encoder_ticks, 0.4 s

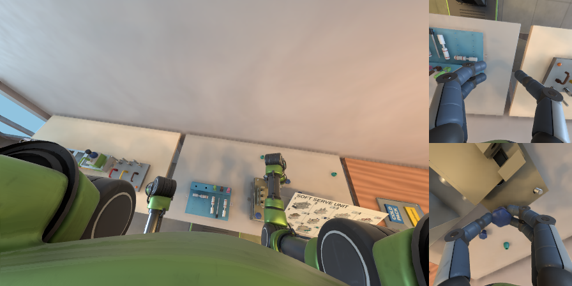R joints 2 -4 93 -35 -111 -62, 392 -293 133, 0 0 -100, 60 80 0, 23, tips 0 -21 144, 12 19 145, -12 19 146. L joints 2 -43 137 -40 -92 -94, 198 295 238, 0 0 -100, 0 100 0, 48, tips 0 33 145, 12 -32 146, -12 -32 147. Torso joints 838. Base. Camera 98 11 1022, 50 8 -86, 16 -99 0
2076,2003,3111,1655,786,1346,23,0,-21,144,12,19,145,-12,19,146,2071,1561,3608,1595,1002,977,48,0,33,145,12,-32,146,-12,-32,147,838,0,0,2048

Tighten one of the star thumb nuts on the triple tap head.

2077,2005,3114,1658,777,1352,23,0,-22,144,12,21,146,-12,21,146,2071,1561,3608,1595,1003,976,48,0,33,145,12,-32,146,-12,-32,147,838,0,0,2048
